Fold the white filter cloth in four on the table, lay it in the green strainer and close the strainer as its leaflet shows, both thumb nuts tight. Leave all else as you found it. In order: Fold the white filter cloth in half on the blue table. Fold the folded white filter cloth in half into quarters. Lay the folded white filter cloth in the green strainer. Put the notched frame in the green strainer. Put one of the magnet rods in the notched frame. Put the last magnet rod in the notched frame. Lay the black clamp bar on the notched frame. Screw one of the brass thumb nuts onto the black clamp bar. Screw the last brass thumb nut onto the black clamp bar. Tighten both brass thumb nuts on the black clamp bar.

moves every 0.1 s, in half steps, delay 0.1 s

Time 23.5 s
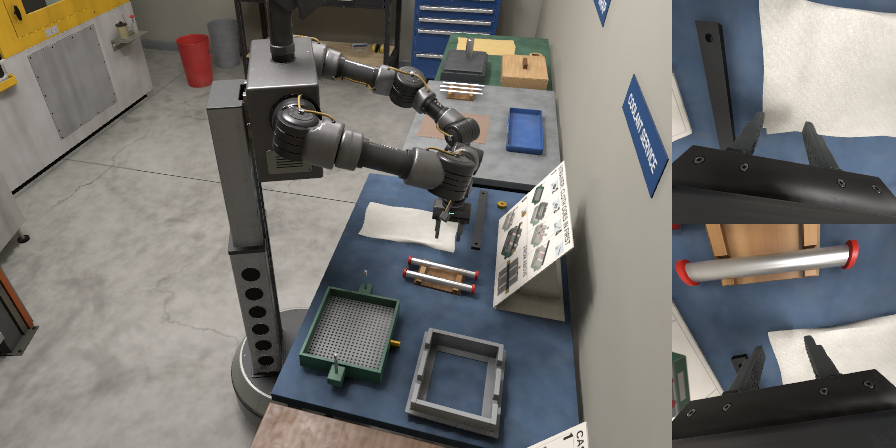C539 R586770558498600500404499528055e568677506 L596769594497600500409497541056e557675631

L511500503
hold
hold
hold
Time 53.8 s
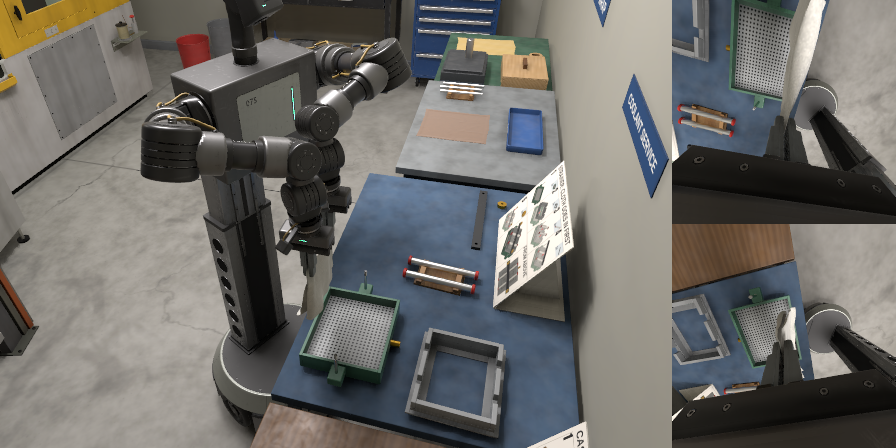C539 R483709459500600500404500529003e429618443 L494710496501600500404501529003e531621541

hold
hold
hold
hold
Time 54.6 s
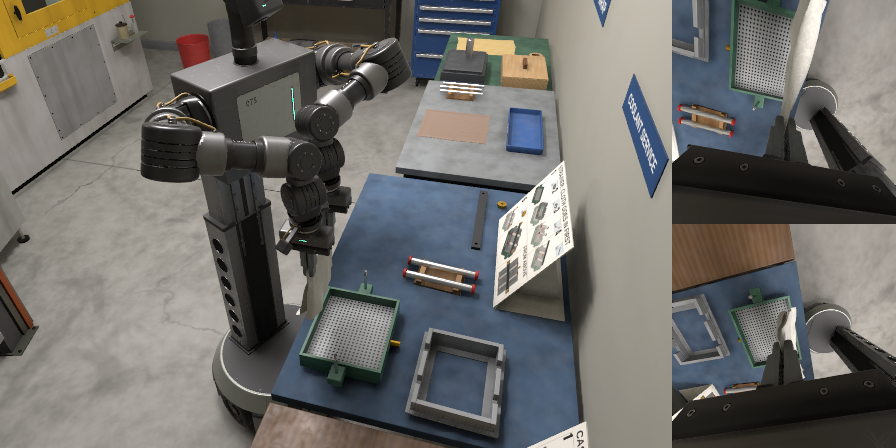C539 R483709459500600500404500529003e429618443 L494710496501600500404501529003e531621541

hold
R499538503 L501538502
R499576503 L502576503
R499600503 L502598503501500502500
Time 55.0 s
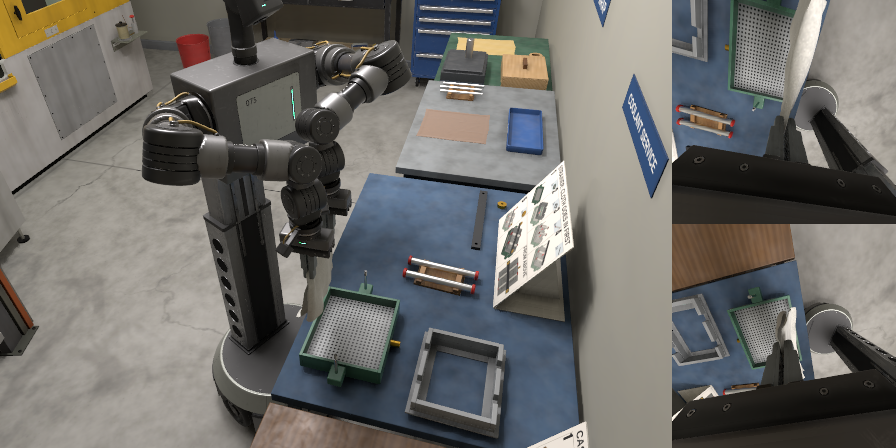C539 R483714459499600500404499529003e429619442 L494715496501600500404501529003e531622541

R504596500 L504592500
R505588501e519556493 L507586503
R510576501e519548496 L510574501
R515558498499500498500e522540501 L518558499
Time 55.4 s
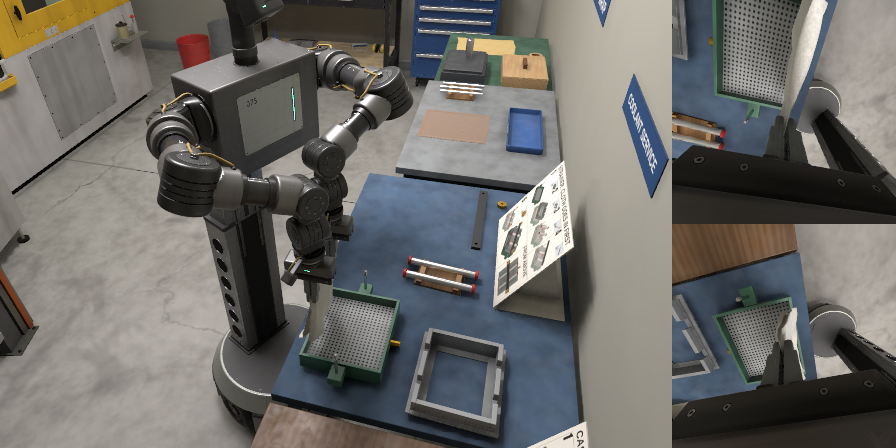C539 R484733459499600500404499529003e434633440 L495733496500600500404500529003e532636538

R523546495e524530504 L523544495
R522540494 L523540495
R517542494 L519542496e502526499
R512544497 L511546496e498526497
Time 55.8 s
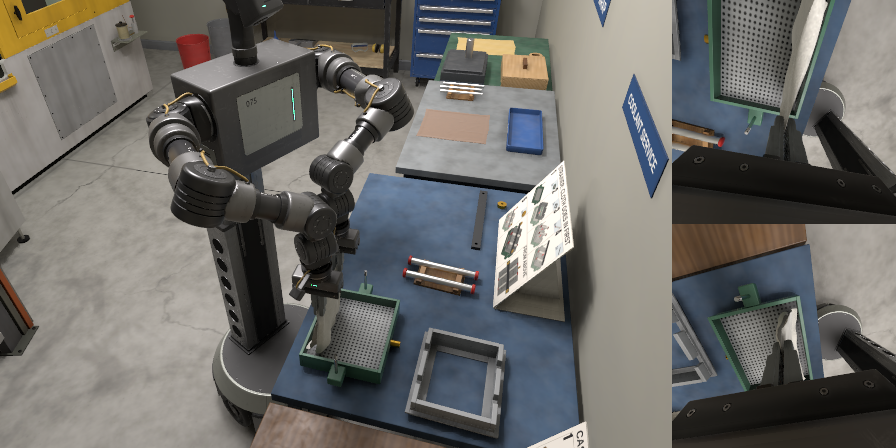C539 R488743458500600500404500529003e439640441 L500743496500600500404500529003e534644537

R506542499 L503544498
R500528500 L500528500
hold
hold
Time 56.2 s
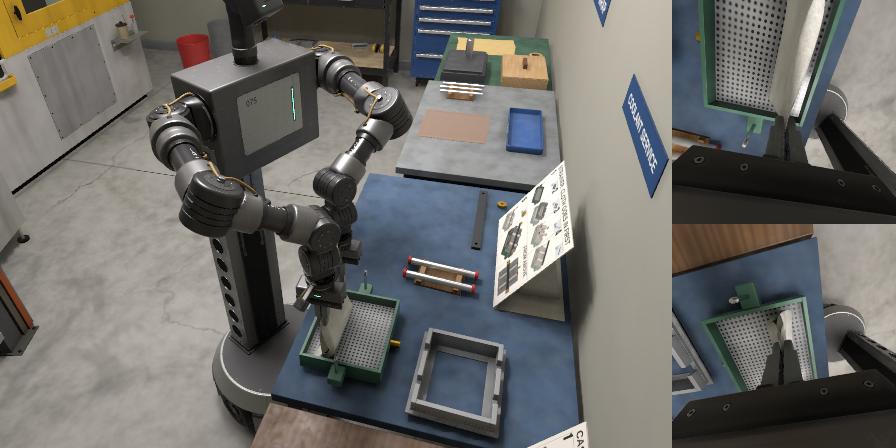C539 R489750458500600500404500529003e442646441 L501750495500600500404500529003e533649537

hold
hold
hold
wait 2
R497480499 L496480500
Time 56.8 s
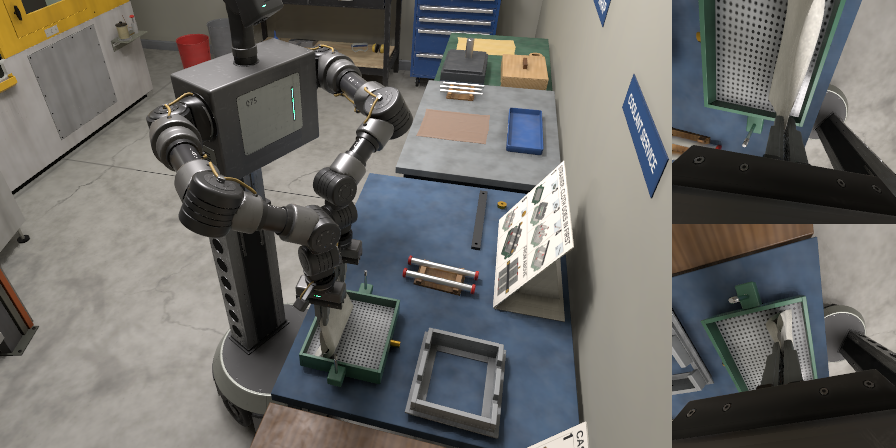C539 R489750458500600500404500529003e442646441 L501750495500600500404500529003e533649537

R493462500 L491462501
R485458502 L485458502
R475470506 L478470506
R474486507 L474486507
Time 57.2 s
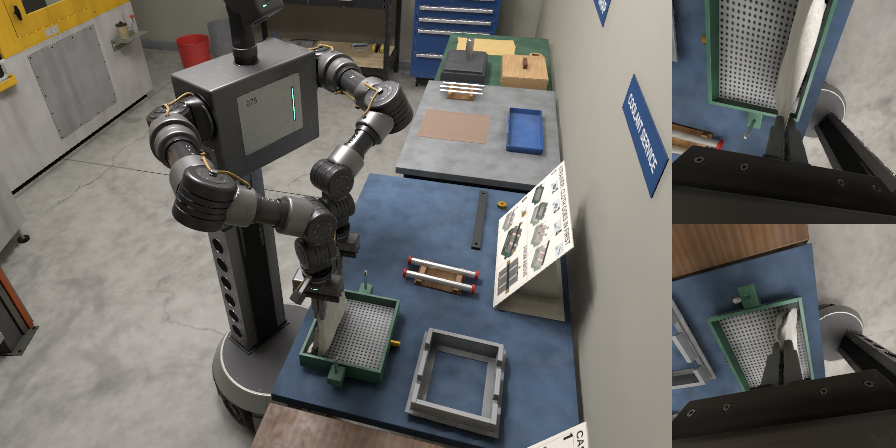C539 R487744458500600500404500529003e439642441 L499744495500600500404500529003e533645537

R475502508 L475502508
R484520505 L484520505
R498532501 L498532501
R508538498 L506538499
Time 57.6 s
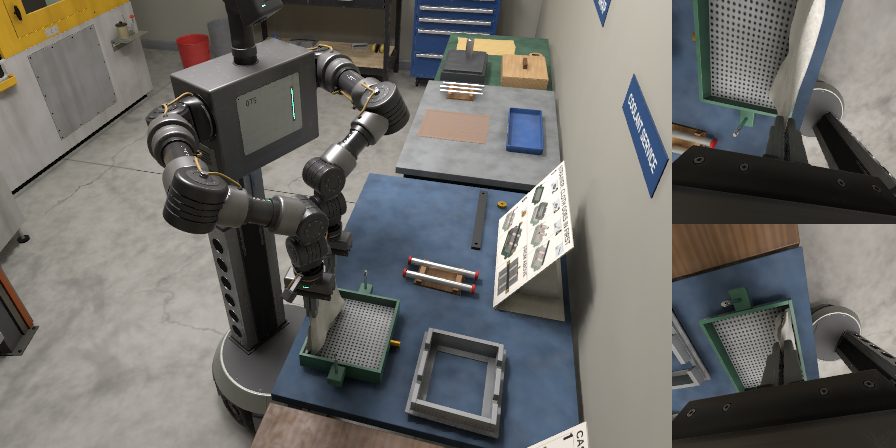C539 R483745459500600500404500529003e436642439 L494745497500600500404500529003e531646536

R511536498 L511536498
R504524500 L506524499
hold
hold
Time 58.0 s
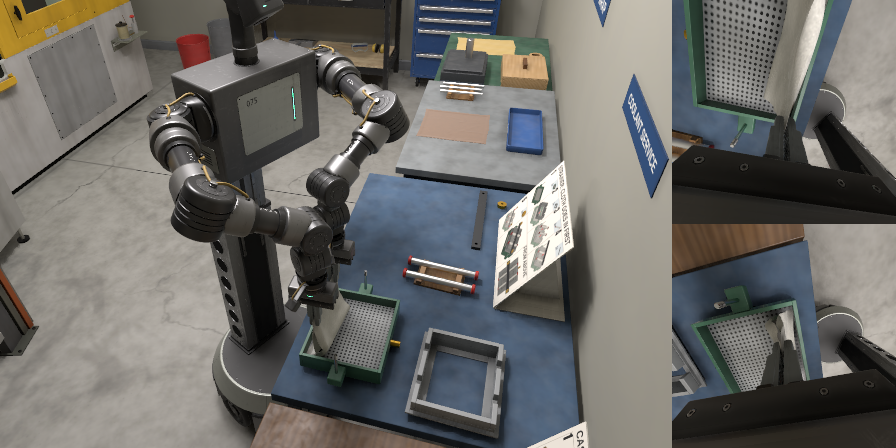C539 R485751459500600500404500529003e438647440 L496751496500600500404500529003e531651536

hold
hold
hold
hold
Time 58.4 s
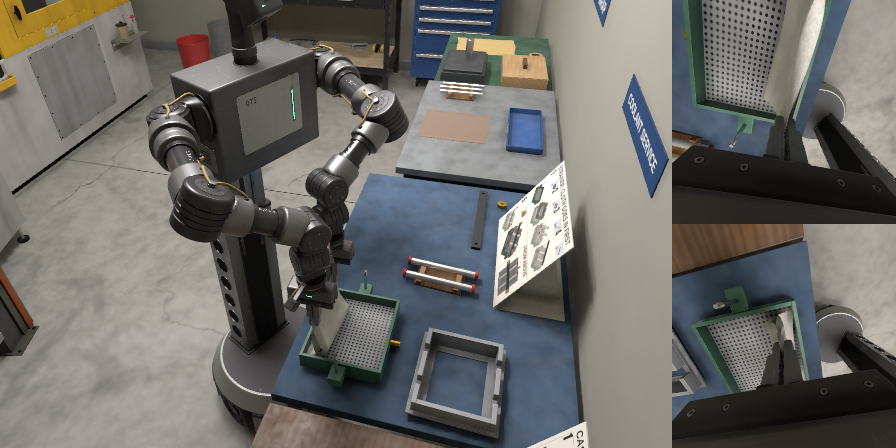C539 R484751459500600500404500529003e438647440 L496751496500600500404500529003e531651536

hold
R517516497 L517518497
R534534491 L533536492e505520501
R544546488 L544546488e508530505
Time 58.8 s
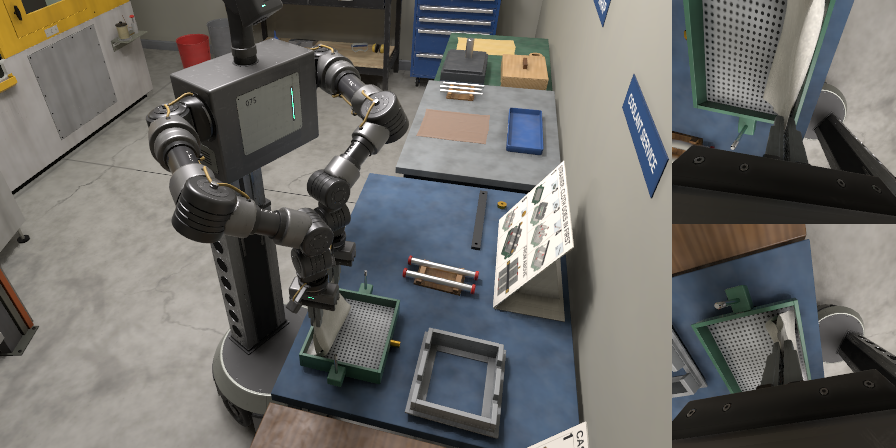C539 R486753458500600500404500529003e439648440 L498753496501600500404501529003e531652536

R544546488 L546544486e512540509
R541544487 L542544489e513546511
R539540488 L538540489
R538536489 L538536489
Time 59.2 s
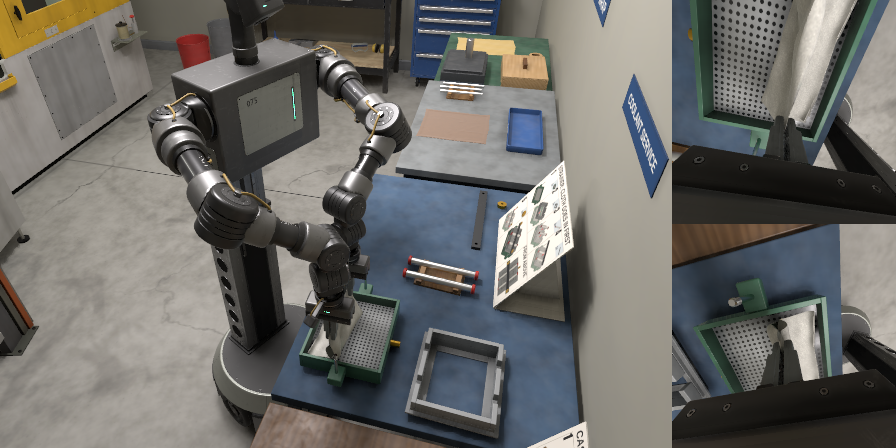C539 R495763455499600500404499529003e447655444 L507763493500600500404500529003e533659537

R538534489 L538534489
R539536488 L539534488e502540508
R539536488 L539536488
R538536489 L540538490
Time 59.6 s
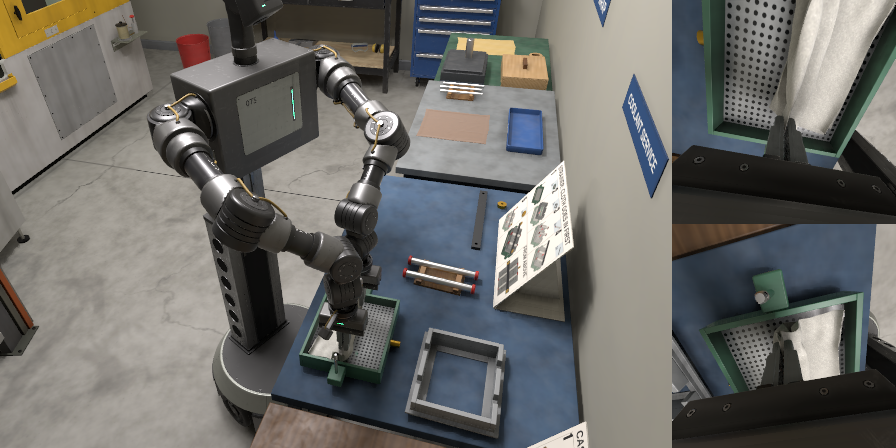C539 R503770453500600500404500529003e454662449 L514770490500600500404500529003e533666538

R539532491499500498510 L538534489500500500510
R542520489 L539518488
R546506486499500498523 L543504486500500500523e498516504
R547498485500500500500 L547498485
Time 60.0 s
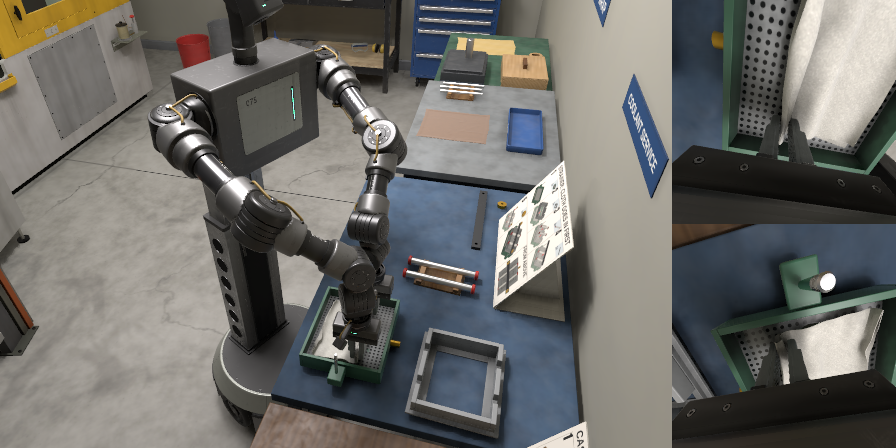C539 R511775451500600500404500529019e461668455 L522775488500600500404500529020e532672539

R544490488 L545492489
R526458493 L528458492
R508420498 L508420498
R496396500 L496398500
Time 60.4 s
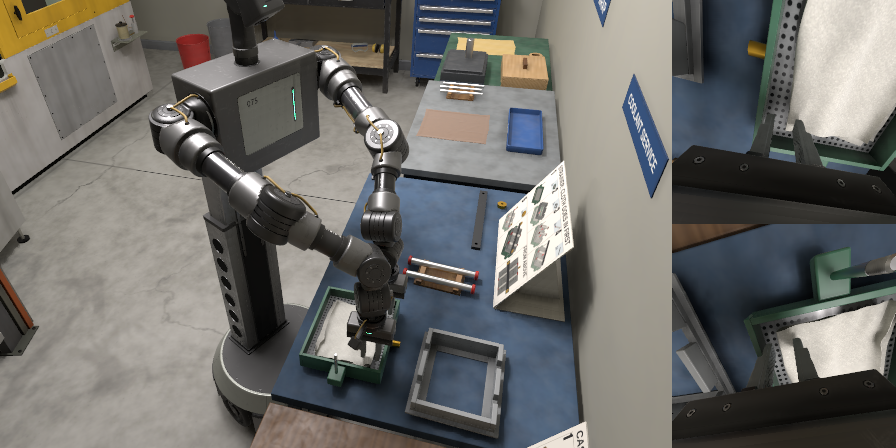C539 R519770449500600500404500529026e468669461 L530770486500600500404500529026e533672539

R494404501 L492404502
R497438502 L497438502
hold
R500500500 L503500501
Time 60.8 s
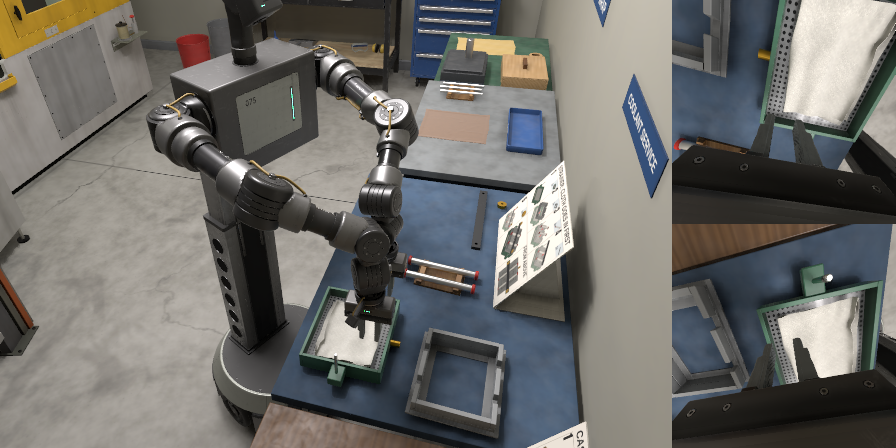C539 R518754449500600500404501529026e464655456 L529754486500600500404500529026e539659540

hold
hold
hold
hold
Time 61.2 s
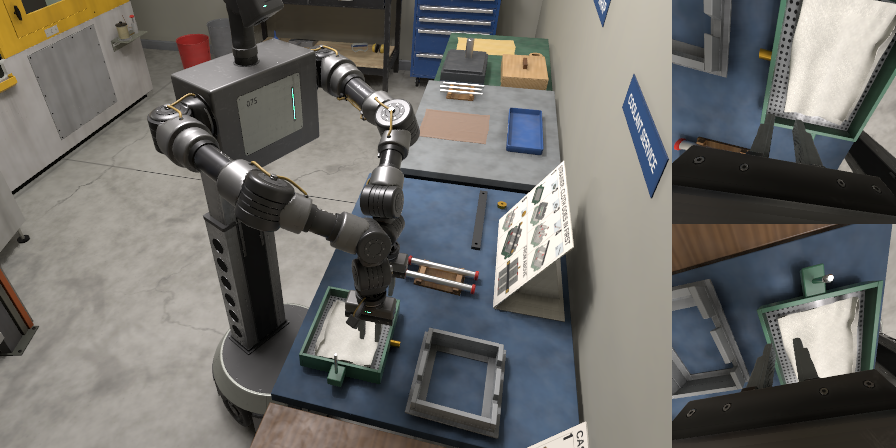C539 R518754449500600500404500529026e464655456 L529754486500600500404500529026e539659540

R498498501 L498500504
L498500501
hold
hold
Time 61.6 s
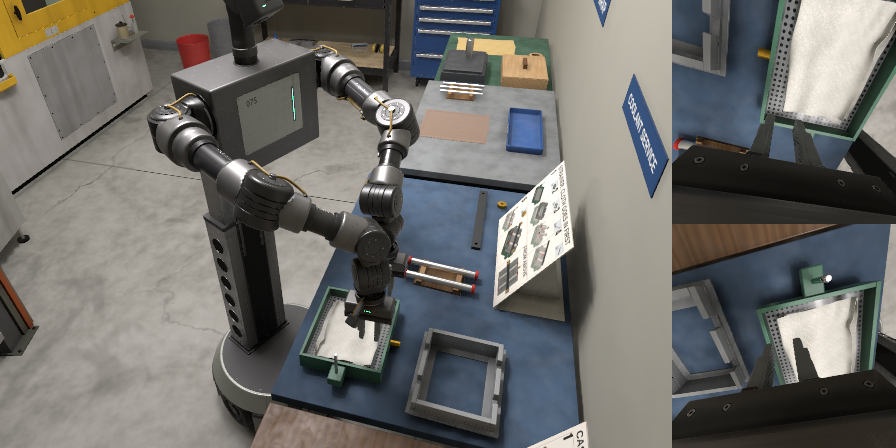C539 R518754449500600500404500529026e464655455 L529754486500600500404500529026e539659541

hold
L512498554e556490534
L522498606e602482572
L530498634e615486589
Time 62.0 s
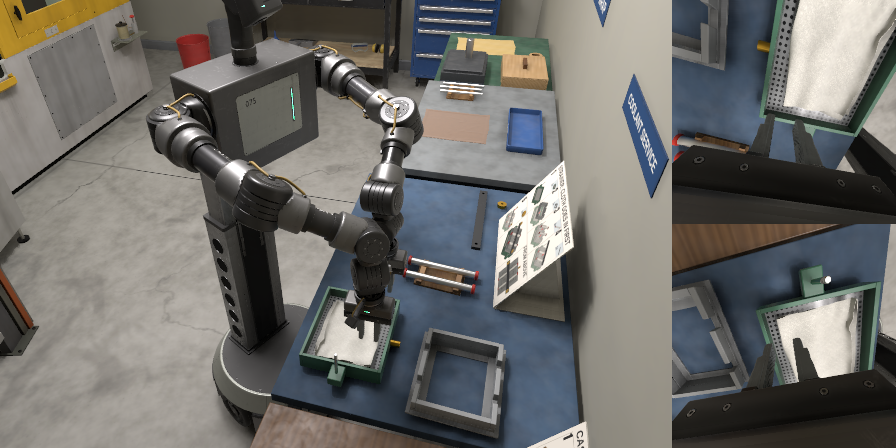C539 R517754448500600500404500529026e464655456 L530754492501600501404500529026e543658542

L528496635e599492590
L528498635e590492598
L526496632e578494598
L524498633e571494598
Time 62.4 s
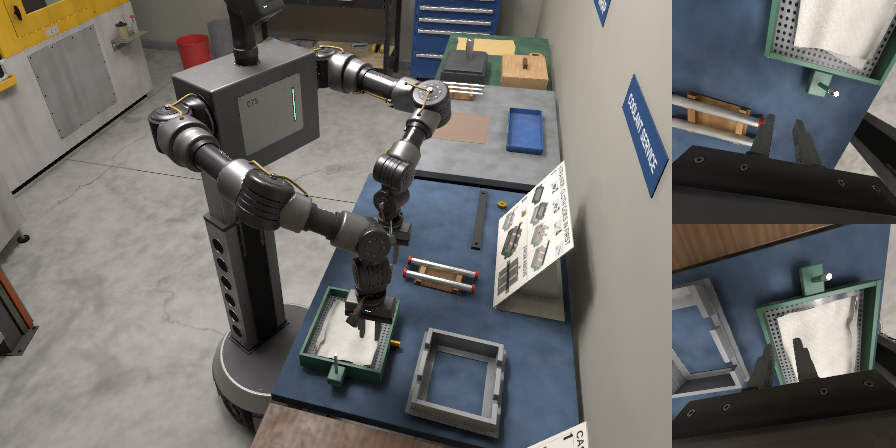C539 R518754449500600500404500529026e463655455 L536753520500600500404500529026e564656561

L524500633e563494600
Re497500499 L528498631
L526494620
L517498595
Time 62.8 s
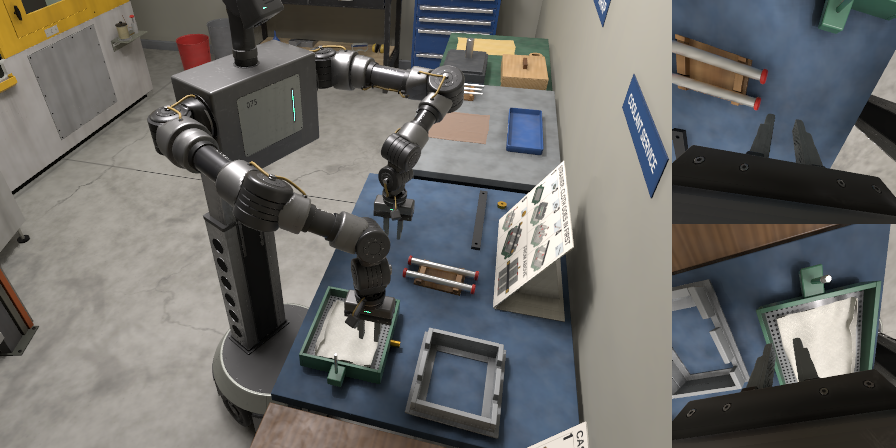C539 R518754449500600500404500529026e463655455 L541753546500600500404500529026e577654581

L509500562
L505498527
hold
L500500500
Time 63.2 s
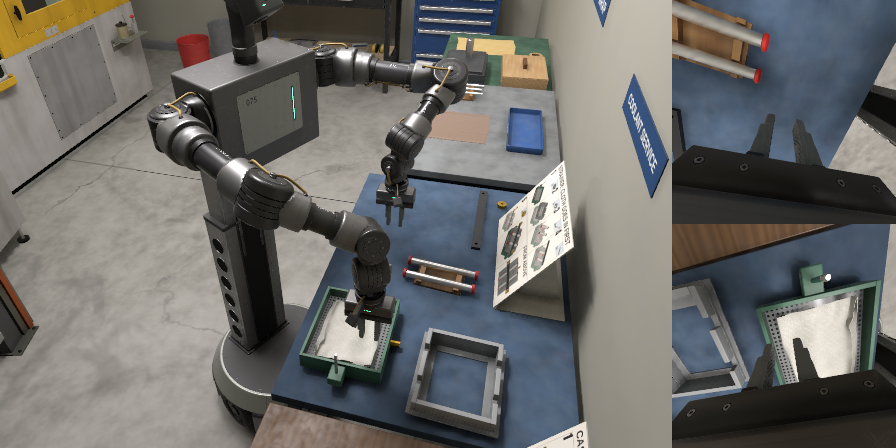C539 R517754449500600500404500529026e464655456 L543753557500600500404500529026e582654594

hold
hold
hold
hold
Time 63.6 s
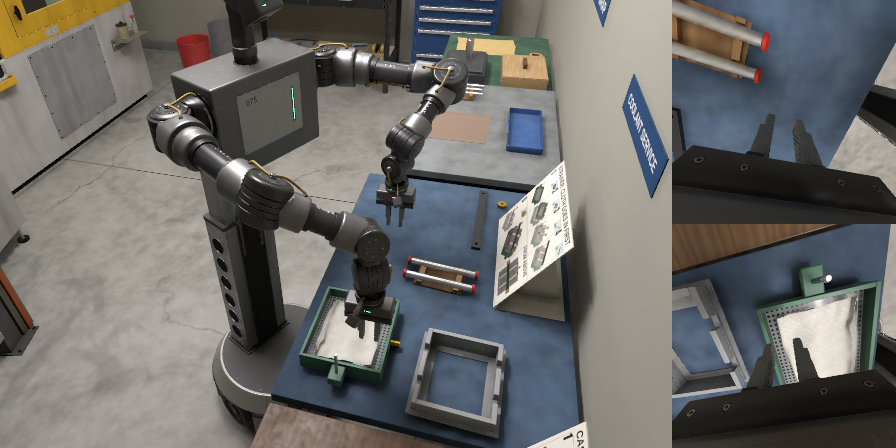C539 R517754449500600500404500529026e464655456 L543753557500600500404500529026e582654594

L501500497
hold
hold
hold
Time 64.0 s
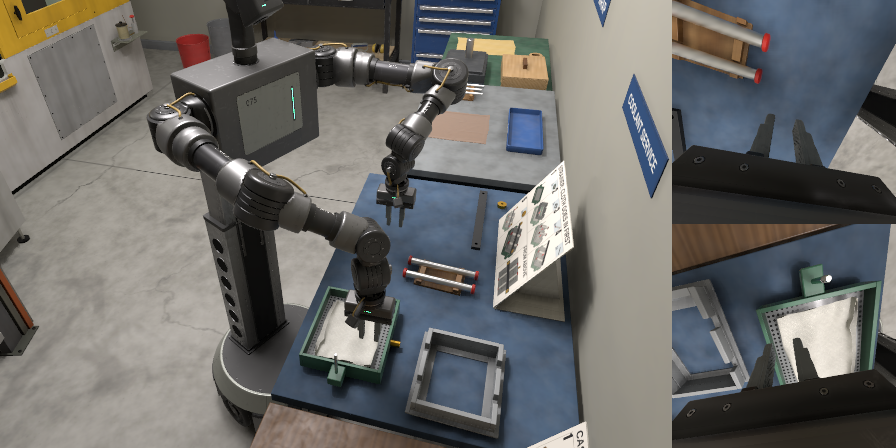C539 R517754449500600500404500529026e464655456 L544753557500600500404500529026e582654594

hold
L500500500 B499500504
B498500510
B496500519
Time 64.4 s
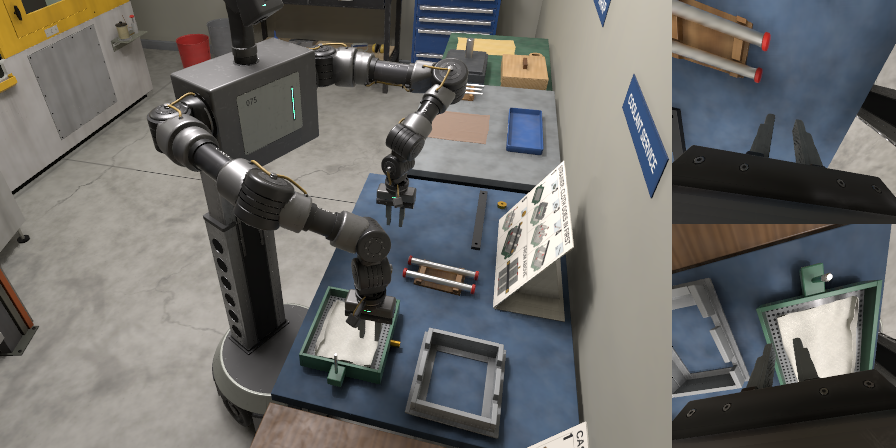C539 R518754449500600500404500528026e464655456 L544753557500600500404500529026e581654594

B495500527
R501498506 L500500504 B493500535
B491500542
R502500503 L499500503500498500500 B490500549
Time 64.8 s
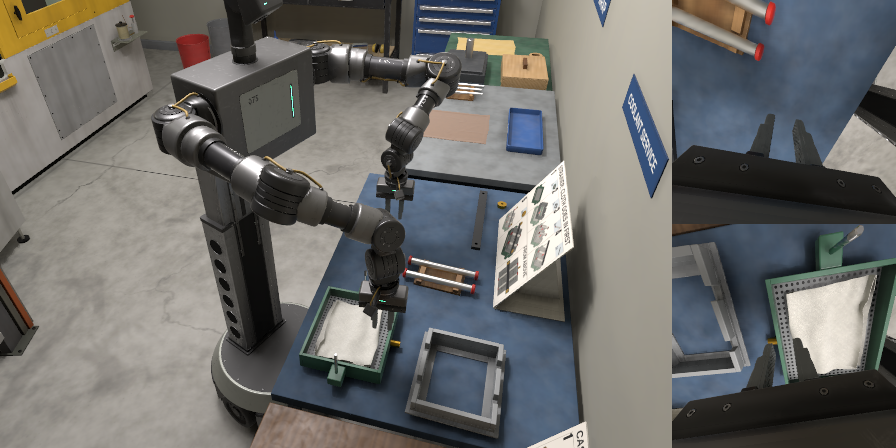C539 R528754459500600500402500520026e472655460 L544753568500600501402500521026e579654606

L499498503 B489499555
B488499562
B486499566
L499500503 B485499571
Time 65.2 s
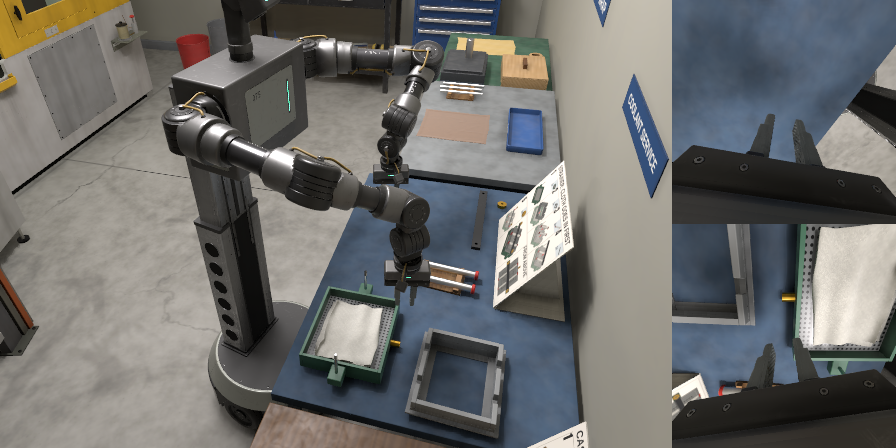C539 R544754479500600500400500504026e488655470 L542753590500600501400500503026e571654632

R499498503 B484499576
B484499579
B483499582
B483499584
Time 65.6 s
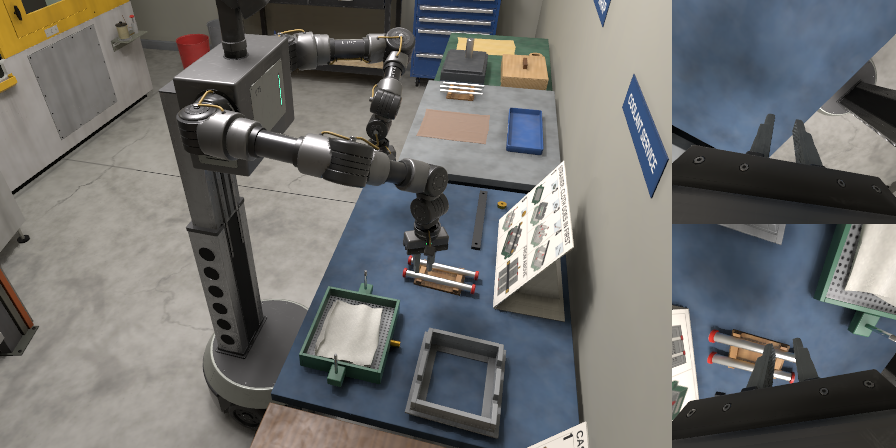C539 R560754511500600500402500482026e507655489 L533753618500600500402500481026e552654664

B482498587
B482498588
B482498588
B483498585
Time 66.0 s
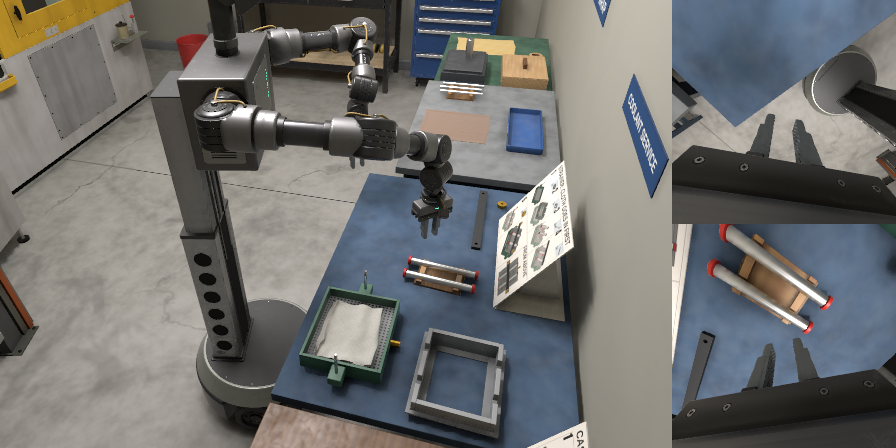C539 R569754549500600500410500457026e523655515 L516753647500600500410500457026e523654696

B483498583
R501500497 B483498582
B484498579
B485499575
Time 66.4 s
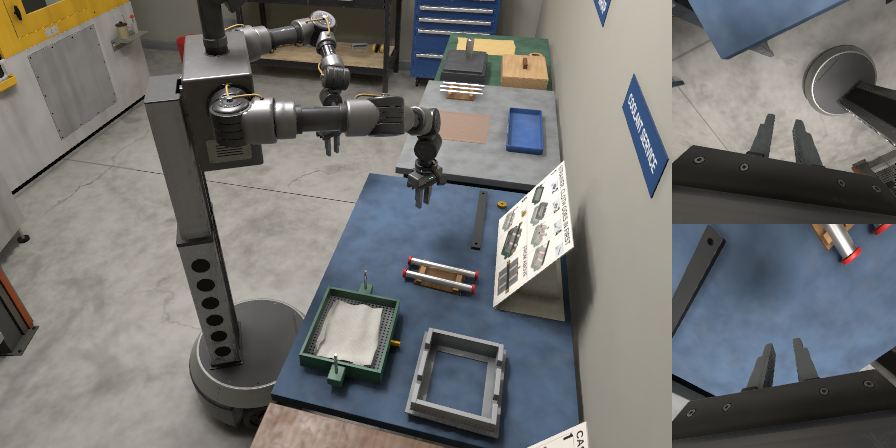C539 R568754587500600500423500437026e532655543 L493753669500600500423500436026e488654719

B485499571
B486499567
R501500497 B487499562
B489499555
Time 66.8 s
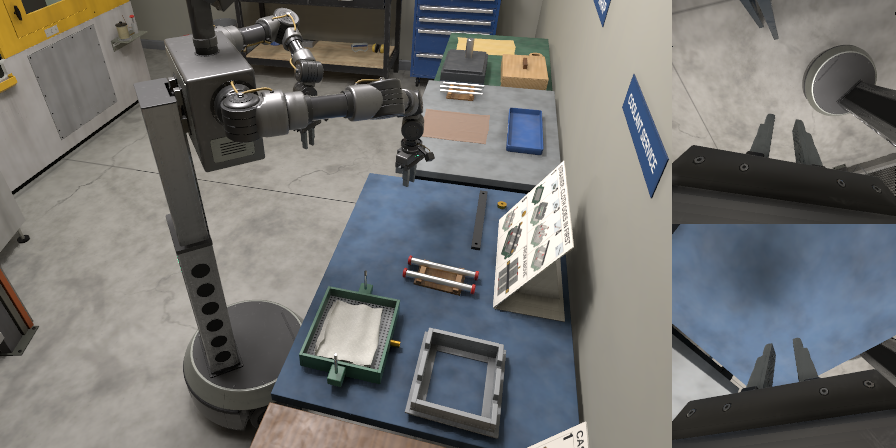C539 R560754618500600500437500422026e534655568 L470753683500600500437500422026e454654731

B490499549
R501500497 L502500499 B492499542
L503500498 B493499535
B495499527
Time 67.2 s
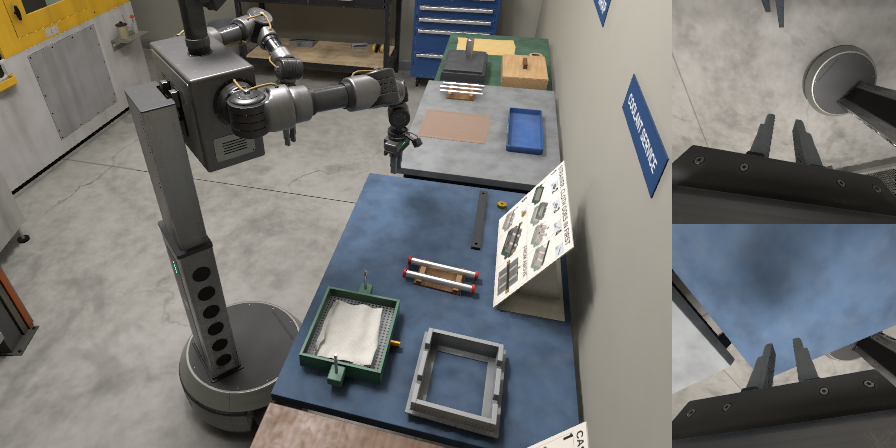C539 R552754638500600500448500415026e532655586 L454753690500600500449500414026e430654735

B497499519
R502500496 B498499512
L503500498
hold
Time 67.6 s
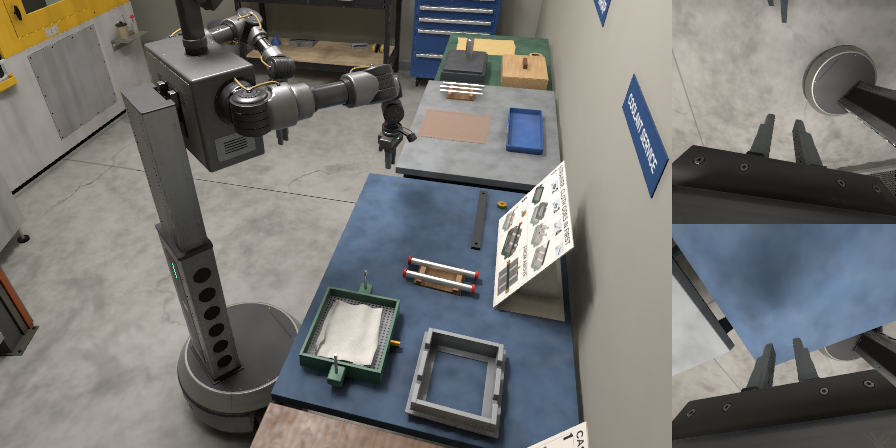C539 R548754644500600500452500412026e531655592 L448753691500600500453500412026e420654736

hold
hold
L498500501
hold
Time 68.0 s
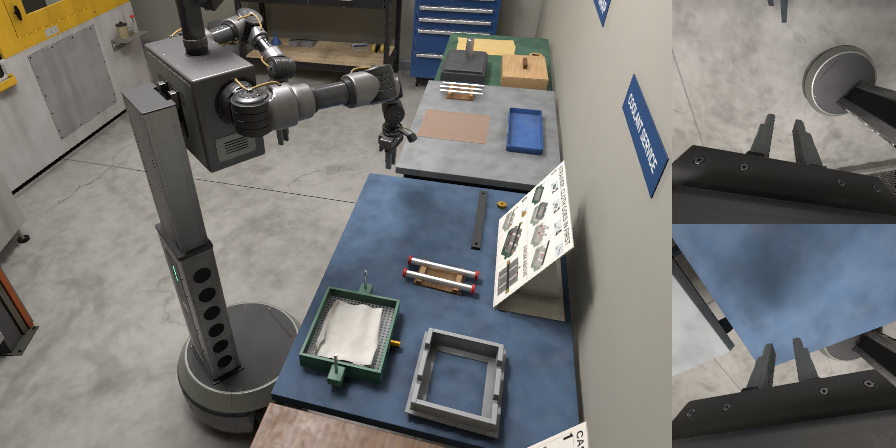C539 R548754644500600500452500412026e531655592 L448753691499600500453500412026e420654736

hold
hold
R502502445500510500500 B500500500
R502504391500522500503
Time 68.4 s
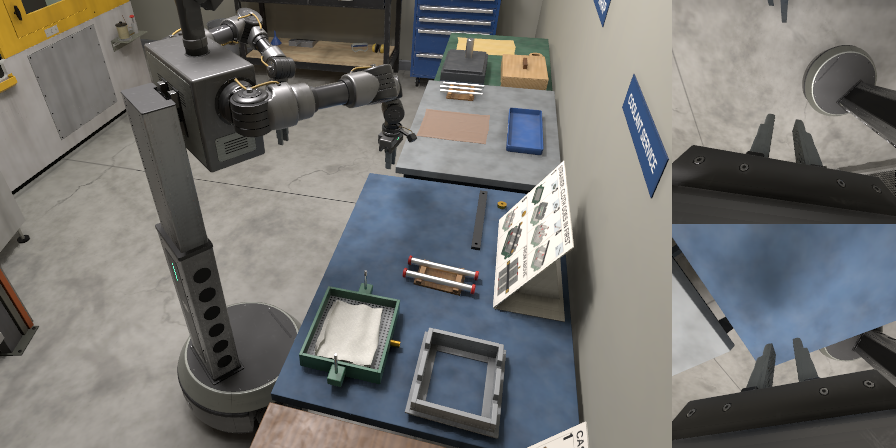C539 R548754643500600500452500412026e531655592 L448753691500600500453500412026e420654736

R506504359500528500500
R504504360501526502500
R504506360500528500500e530494368
R502506368500528500500e518494372
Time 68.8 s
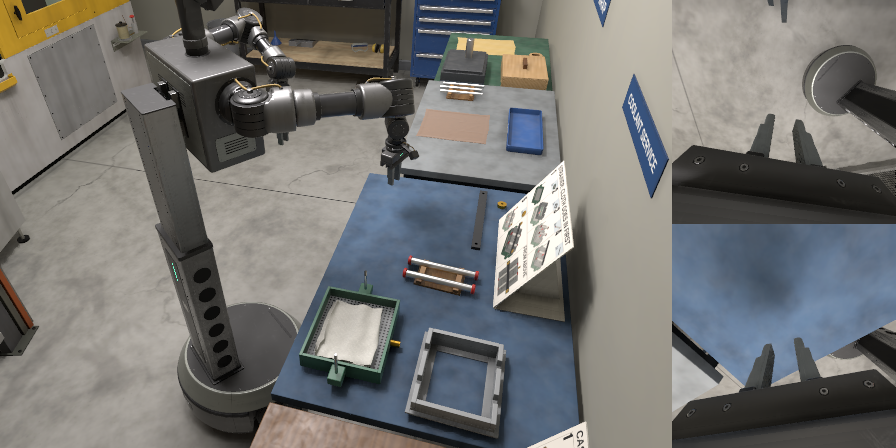C539 R549755616500600501437500423029e540654568 L448753691499600500453500412026e420654736

R502504368500528500500e511496372
R503504365498526501500e500496372
R504506360498526501503e492496374
R504506360498526501500
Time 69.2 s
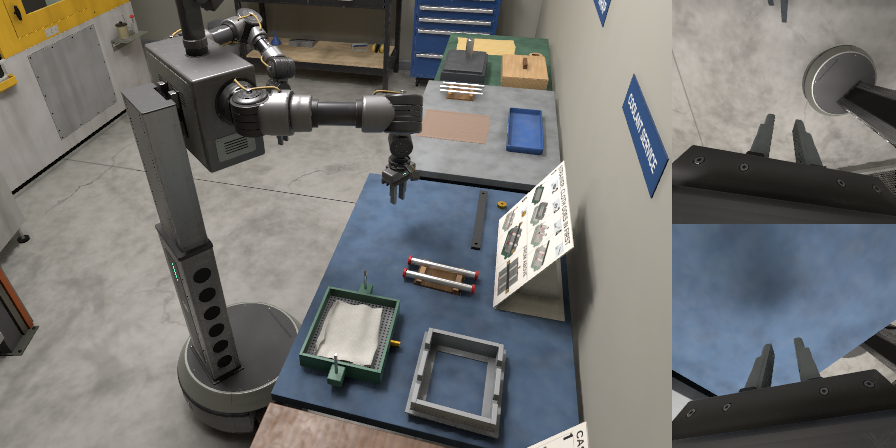C539 R550756589500600500423500437029e543653541 L448753691500600500453500412026e420655736

R503508362500526500500
R503506365500528500500
R501504366500528500500
R502504368500526500503e447510382
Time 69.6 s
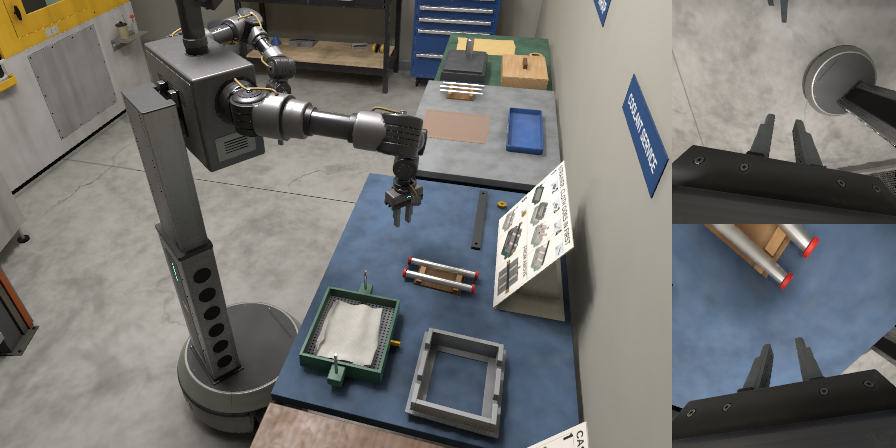C539 R550757560500600500412500453032e538653515 L448753691499600500453500412026e420654736

R504506364500526500500
R503506362498528501500
R503504362498528501500
R503506365500526500500
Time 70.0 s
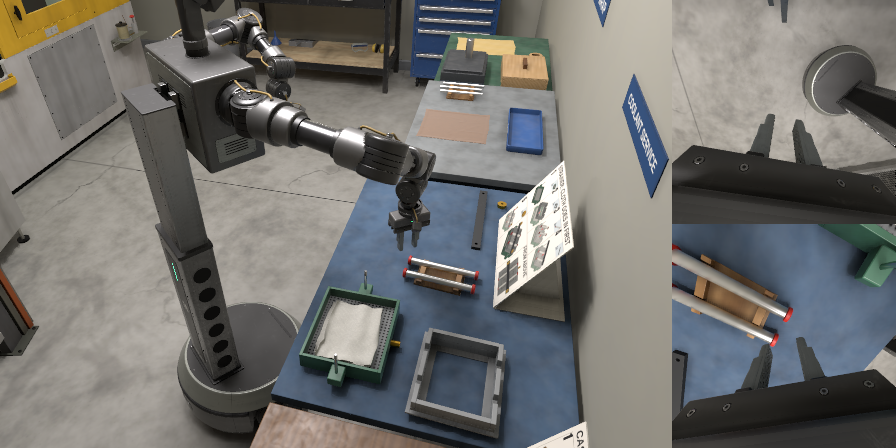C539 R551758532500600500404500471035e526655492 L448753691500600500453500412026e420654736

R503506365500526500500
R504504367500528500500
R504504364500528500500
R503506365500526500500
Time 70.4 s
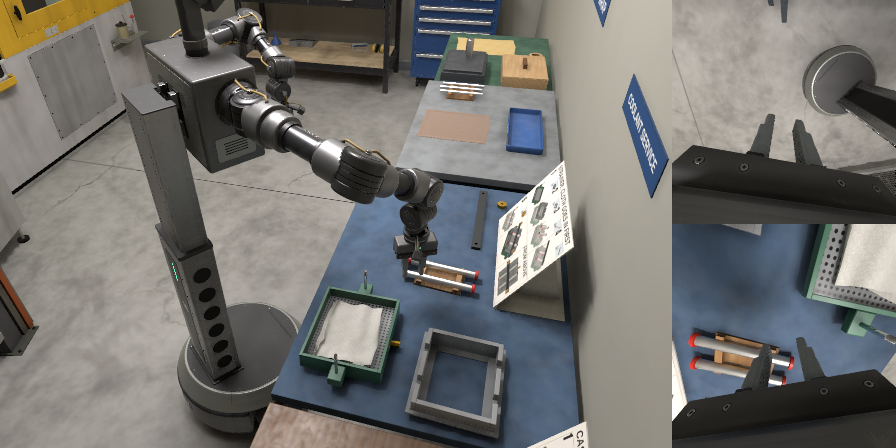C539 R552760505500600501401500489035e512655476 L448753691500600500453500412026e420654736

R503506365497526499500
R503506365497528499500
R503504365499528498500
R504504367500526500500
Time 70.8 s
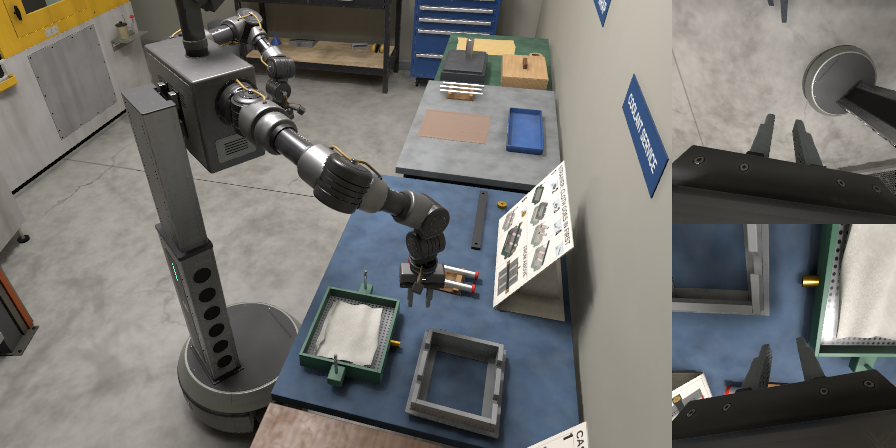C539 R552761477500600500400500509035e504655469 L448753691500600500453500412026e420654736

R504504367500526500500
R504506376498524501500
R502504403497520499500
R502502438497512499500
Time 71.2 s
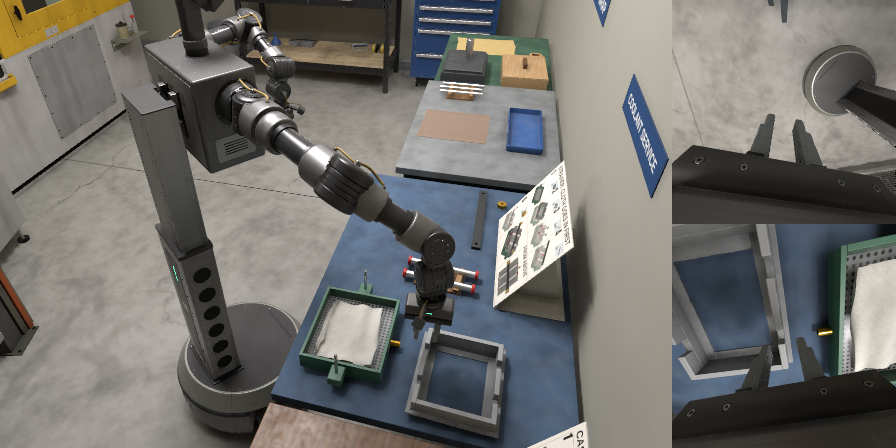C539 R553762451499600501403499526035e504656470 L448753691500600500453500412026e420654736

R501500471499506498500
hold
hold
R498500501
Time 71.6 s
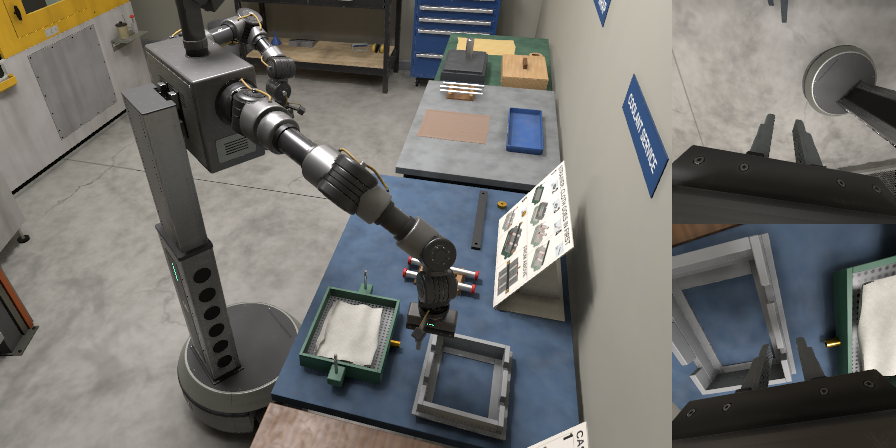C539 R553762445500600500405500530035e506657471 L448753691500600500453500412026e420654736

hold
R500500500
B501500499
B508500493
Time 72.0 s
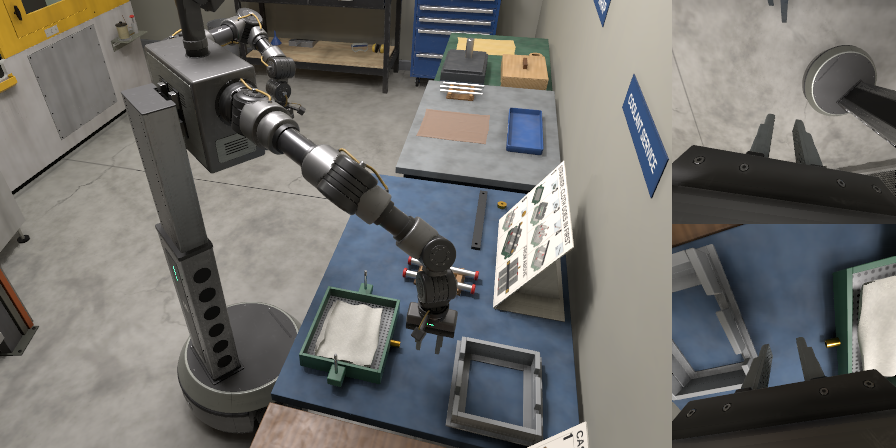C539 R553762445500600500405500530035e506657471 L448753691500600500453500412026e420654736

B520500482
B533499470
R505504501 B545499461
L510504501 B555498452
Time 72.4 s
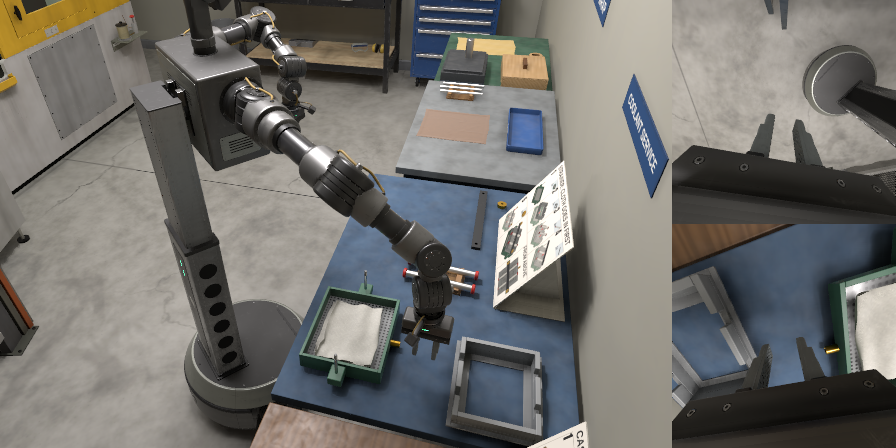C539 R550762439501600500407501537035e506657469 L462753692500600500447500415026e433654738

L507502500 B561497446
R499500498 B565497440
B565497441
B562497442
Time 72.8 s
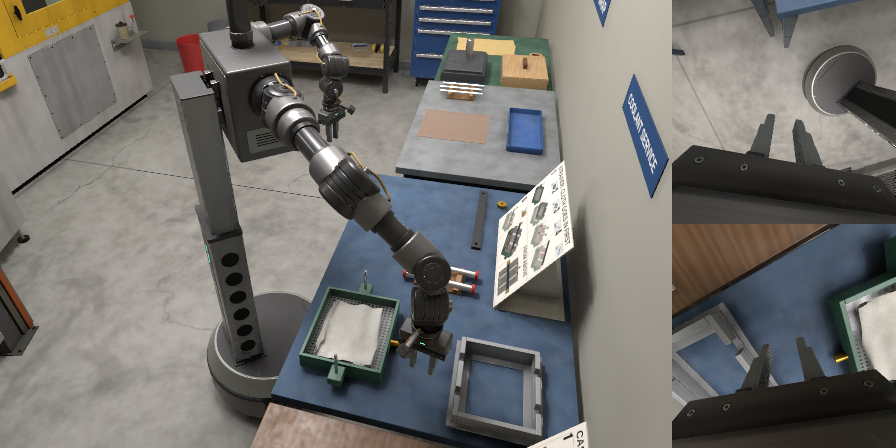C539 R547762430500600500414500551035e507657466 L501753694500600500434500425026e477655743

B556497447
B548498456
B538499466
B525499477
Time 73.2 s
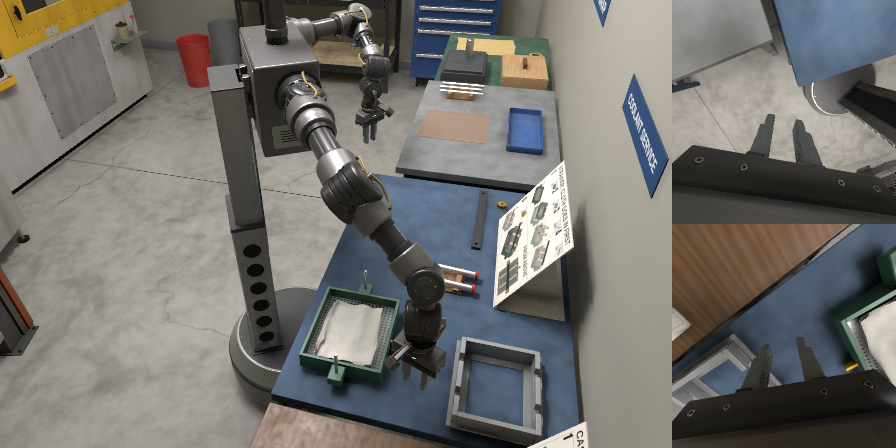C539 R542762421500600500422500563035e507657463 L535753689499600500424500435026e521654741

R496496500 B512500488
R497496502 L492498502
hold
hold
